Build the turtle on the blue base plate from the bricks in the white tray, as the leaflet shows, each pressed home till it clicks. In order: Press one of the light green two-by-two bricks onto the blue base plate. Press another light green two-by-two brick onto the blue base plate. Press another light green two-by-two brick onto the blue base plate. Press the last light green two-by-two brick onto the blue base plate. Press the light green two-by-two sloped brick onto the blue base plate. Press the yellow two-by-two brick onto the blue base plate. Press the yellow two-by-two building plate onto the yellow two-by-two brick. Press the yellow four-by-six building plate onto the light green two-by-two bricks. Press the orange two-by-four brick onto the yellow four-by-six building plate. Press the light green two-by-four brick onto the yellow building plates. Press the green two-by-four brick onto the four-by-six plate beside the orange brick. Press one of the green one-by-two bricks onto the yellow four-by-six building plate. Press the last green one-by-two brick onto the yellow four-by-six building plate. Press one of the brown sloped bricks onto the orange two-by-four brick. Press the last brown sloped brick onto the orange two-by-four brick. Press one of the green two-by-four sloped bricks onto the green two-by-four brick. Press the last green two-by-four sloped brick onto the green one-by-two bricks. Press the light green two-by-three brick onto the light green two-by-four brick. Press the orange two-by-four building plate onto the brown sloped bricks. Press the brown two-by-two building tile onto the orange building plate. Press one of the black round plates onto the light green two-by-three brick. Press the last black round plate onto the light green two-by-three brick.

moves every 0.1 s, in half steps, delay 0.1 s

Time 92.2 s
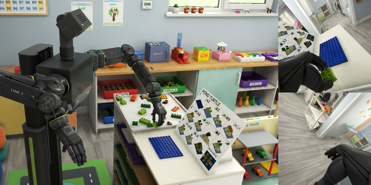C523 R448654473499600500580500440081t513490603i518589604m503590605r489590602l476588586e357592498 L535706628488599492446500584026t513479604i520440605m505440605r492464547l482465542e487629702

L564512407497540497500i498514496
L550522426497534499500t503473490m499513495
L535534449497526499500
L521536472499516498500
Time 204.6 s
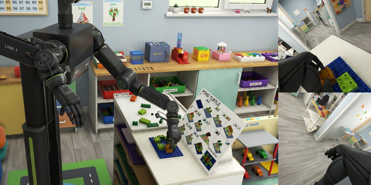C523 R448617473499600500580501440081t513490603i518589604m503590605r489590602l476588586e357555498 L547713583485599495474501597016t514481591i514442592m505462552r491464547l482465543e488645638

L500508500
L498508501
L501508502500500500500
L501510502
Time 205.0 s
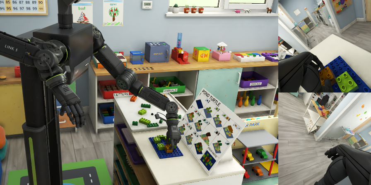C523 R448617473499600500580501440081t513490603i518589604m503590605r489590602l476588586e357555498 L547715583485599495473501596016t514481591i514442592m505462552r491464547l482465543e488645638

L501510502
hold
L499508503i502514494
hold
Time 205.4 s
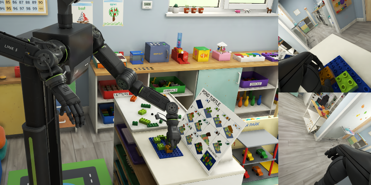C523 R448617473500600500580500440081t513490603i518589604m503590605r489590602l476588586e357555498 L547715583485599495473501596016t514481591i514442592m505462552r491464547l482465543e489644636

Lt501488495i503515493
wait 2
Lt500494498i501508497
Lt499500500i499500500
Lt499501500i499499500
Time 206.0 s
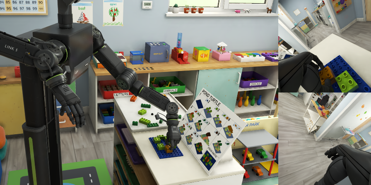C523 R448617473499600500580501440081t513490603i518589604m503590605r489590602l476588586e357555498 L547715583485599495473501596017t515481591i515442592m505462552r491464547l482465543e489644636

Lt499502500i499498500
Lt500503500i500498500
Lt500504500i500497500
Lt500504500i500497500
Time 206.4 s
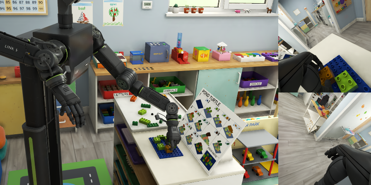C523 R448617473499600500580501440081t513490603i518589604m503590605r489590602l476588586e357555498 L547716583485599495473501596019t514483590i514440592m505462552r491464547l482465543e489644636

Lt500501500i500497499m500501504r500500501l500500501
Lm500500505r500502505l501502505
Lm500500505r500501504l500501503
L501500502m500500505r500501506l501502503
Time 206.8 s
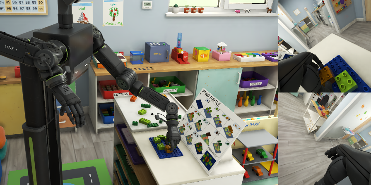C523 R448617473499600500580501440081t513490603i518589604m503590605r489590602l476588586e357555498 L547716583485599495473501596023t514486590i514436592m505463556r491465548l482466544e489644636

Lm500500504l501501502
L501494502i500501500m500501504r500501504l501501502
L498484501r500500502
L498478501l500500501
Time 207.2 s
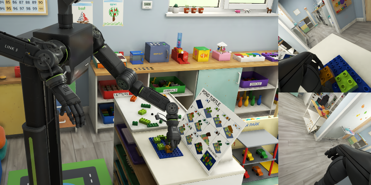C523 R448617473499600500580501440081t513490603i518589604m503590605r489590602l476588586e357555498 L547715583485599495473501596023t514485590i514436591m505463561r491466554l482468548e489644637

L498478501l500500501
L499486503l500500501
L499494503
hold
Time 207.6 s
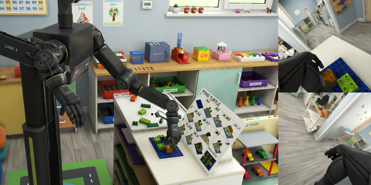C523 R448617473499600500580501440081t513490603i518589604m503590605r489590602l476588586e357555498 L547712583485599495473501596022t514485590i514437591m505464562r491466555l482468549e488646639

hold
L501500502499494503500t500498500i500503500
L503498501500488504500t500495500i500505500
L503498501500482504500
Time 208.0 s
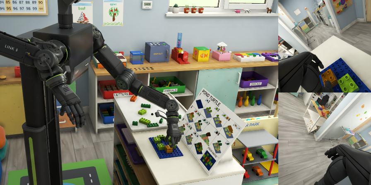C523 R448617473499600500580501440081t513490603i518589604m503590605r489590602l476588586e357555498 L547711583485599495472501596021t514484590i514438591m505464562r491466555l482468549e488646639

L501498502498480505500t500496500i500505500
L501500502498480505500i500505500
L501500502498480505500t500498500i500505500
L501500502498480505500t501498500i501505500
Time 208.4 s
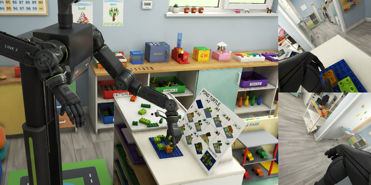C523 R448617473499600500580501440081t513490603i518589604m503590605r489590602l476588586e357555498 L548711583482598492461500592013t514480590i514444592m505464562r491466555l482468549e486647641

L501500502498480505500t501497500i501505500
L501500502498480505500t501496500i501505500
L502500504498480505500t500496500i500505500
L502500504496480506500t500496500
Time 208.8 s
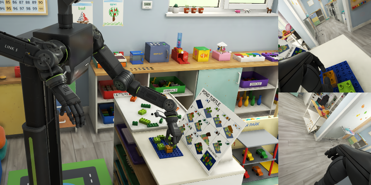C523 R448617473499600500580501440081t513490603i518589604m503590605r489590602l476588586e357555498 L548711583480597489451500587006t515476591i515450592m505464562r491466555l482468549e484648642

L500502504496482506500t500497500i500502500
L499502503497488503500t500497500
Lt500496500
Lt500496500
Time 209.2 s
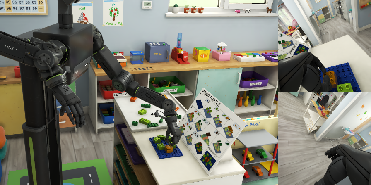C523 R448617473499600500580501440081t513490603i518589604m503590605r489590602l476588586e357555498 L548711583479597485443500582001t515472591i515453592m505464562r491466555l482468549e483650643

Lt500498499i500503499
Lt501493496i502508496m500500498r500500498l500499499
Lt500499499i500501499m500499500r501500500l500499501
L499506503t499500501i499497501m500500501r500500501
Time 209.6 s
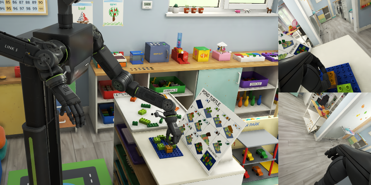C523 R448617473499600500580501440081t513490603i518589604m503590605r489590602l476588586e357555498 L548711583479597485442500582000t515468590i516456591m505464562r491466555l482468549e483650643

L499514503t499501502i499496502m500500501r500500501
L499518503
L499518503
L498516501
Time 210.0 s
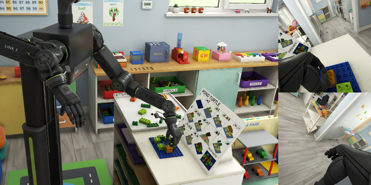C523 R448617473499600500580501440081t513490603i518589604m503590605r489590602l476588586e357555498 L548712583479597485442500582000t514468591i516453592m505464562r492466556l482467550e483650642

L500512500
L498514501
L499516503
L499516503i499499501
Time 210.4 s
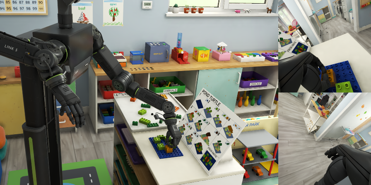C523 R448617473500600500580501440081t513490603i518589604m503590605r489590602l476588586e357555498 L548714583479597485442500582000t514468591i516453591m505464562r492466556l482467550e483649641

L497518503
L497520503
L498522505t500502501
L498522505i499498503
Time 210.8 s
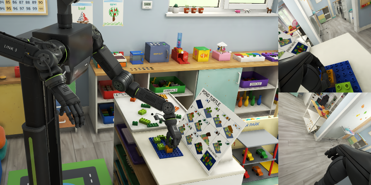C523 R448617473500600500580500440081t513490603i518589604m503590605r489590602l476588586e357555498 L548715582479597485442501582000t514467590i516455589m505464562r492466556l482467550e484649640

Li498497505
L496518506i499496504
L496512506t501496498i500500501m500500499r500500499l501500499
L496504506t501492496i500503499m500500497r500500497l501500498
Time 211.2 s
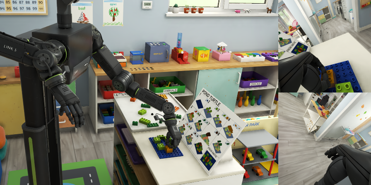C523 R448617473500600500580500440081t513490603i518589604m503590605r489590602l476588586e357555498 L548715582480597485442501582000t515468590i516455589m505464562r492466556l482467550e484649640

L496494506t501491496i501505499
L502478510t499503502i499497504m500500501r500500501l500500501
L510462513
L514460514i499498502
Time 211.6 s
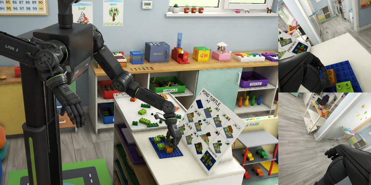C523 R449617473499600500580501441081t513490603i518589604m503590605r489590602l476588586e357555498 L548713583479597485442500582000t514466590i516454591m505464561r492466554l482467549e483650641

L511474511
hold
hold
hold
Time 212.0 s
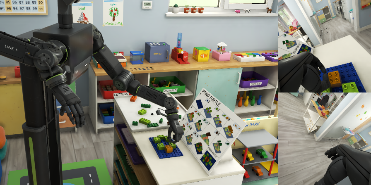C523 R448617473499600500580501440081t513490603i518589604m503590605r489590602l476588586e357555498 L550708584479597485442500582000t514468591i515453592m505464562r492466555l482467550e484649643

hold
L498496501
L499490503
hold
hold
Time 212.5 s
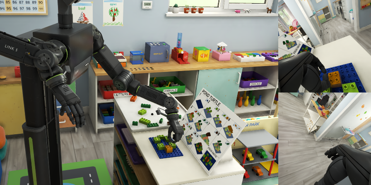C523 R448617473499600500580501440081t513490603i518589604m503590605r489590602l476588586e357555498 L550708584479597485442500582000t514468591i515453592m505464562r492466555l482467550e484649644

hold
L498500501
hold
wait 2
B499502495
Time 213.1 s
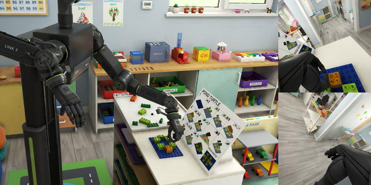C523 R448617473499600500580501440081t513490603i518589604m503590605r489590602l476588586e357555498 L550707584479597485442500582000t514468591i515453592m505464562r492466555l482467550e484649644

B496507482
B493513464
L498500505 B490519448
B489522440
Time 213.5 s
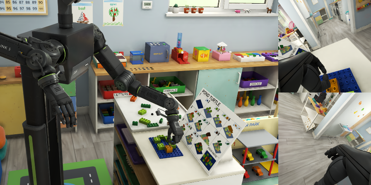C523 R439617474499600500576501435081t513490603i518589604m503590605r489590602l476588586e351555504 L548707578478597487448500586000t514468591i515453592m505464562r492466555l482467550e485649643

B488522440
B490519447
B492514460
B496508479
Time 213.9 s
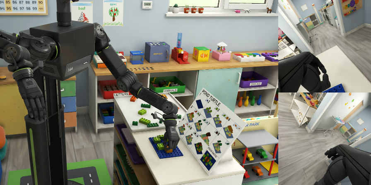C523 R415617481500600500564500423081t513490603i518589604m503590605r489590602l476588586e334555524 L541706565476597490463500593000t514468591i515453592m505464562r492466555l482467550e490649639

hold
hold
hold
hold
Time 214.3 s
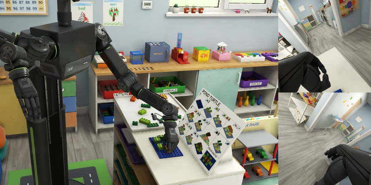C523 R413617482500600500562501422081t513490603i518589604m503590605r489590602l476588586e331555529 L540707563476597491465500594000t514468591i515453592m505464562r492466555l482467550e491649638

hold
hold
hold
hold
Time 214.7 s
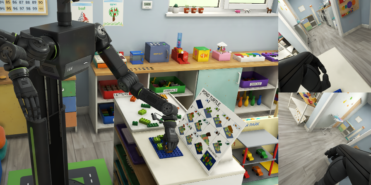C523 R413617482500600500562500422081t513490603i518589604m503590605r489590602l476588586e331555529 L540707563476597491465500594000t514468591i515453592m505464562r492466555l482467550e491649638

hold
Lt506498501i499495503m500500502
Lt523488500i497477509m499497517r500503507l500501502
Lt535475493i499449504m497469541r498488534l499500515
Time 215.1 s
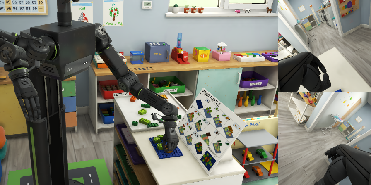C523 R413617482500600500562501422081t513490603i518589604m503590605r489590602l476588586e331555529 L540707563476597491465500594000t517467591i515450594m505464563r492466556l482467550e491649638

Lt533464482i506439490m496424532r494448544l493476535
Lt516459473i506457485m499416507r494418522l485440526
Lt500467476i508476484m501442486r496425492l486435507
Lt493480484r499459480l490457489
